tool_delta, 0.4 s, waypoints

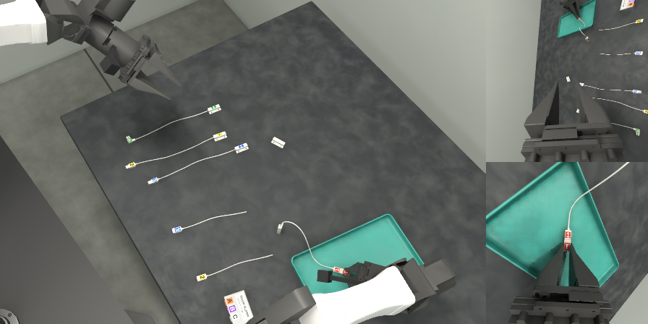R 259 1040 341, -9 89 45, 26 -42 87, 10. L -110 772 610, 77 59 -23, -61 59 -53, 30. Camera 1063, 3 86 51, 100 -4 0

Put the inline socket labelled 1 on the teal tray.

R497502501499499499516 L500500500500500500499
